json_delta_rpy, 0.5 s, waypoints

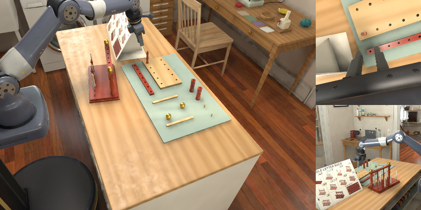R 709 235 176, 22 -1 -98, -3 -100 0, 28. Base. Camera 288 -871 891, 31 63 -71, 91 -40 4

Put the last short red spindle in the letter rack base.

{"arm": {"position": {"x": 35.5, "y": 9.8, "z": -49.8}, "rotation": {"roll": -0.1, "pitch": -1.1, "yaw": 2.0}}, "base": {"forward": 0.1, "left": 0.5, "turn_left": 0.0}}
